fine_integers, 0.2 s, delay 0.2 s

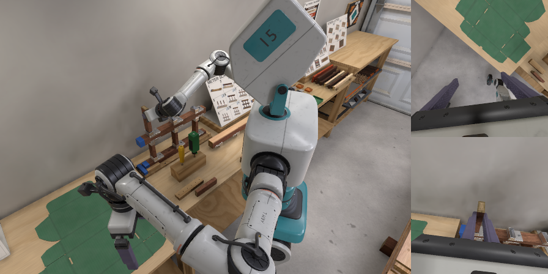R 632 -108 347, 73 -39 -56, -47 -88 0, 18. L 346 455 383, 0 0 -100, 33 -94 0, 128. Base. Camera 63 718 1020, 25 -72 -64, -95 -32 -1
63217,-10760,34662,25141,-6342,13292,1797,34580,45516,38294,-30938,-5312,-35,12800,0,0,0

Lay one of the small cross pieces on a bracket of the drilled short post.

63258,-10773,32328,25131,-6344,13310,0,34570,45493,38317,-30939,-5311,-35,12800,0,1,2
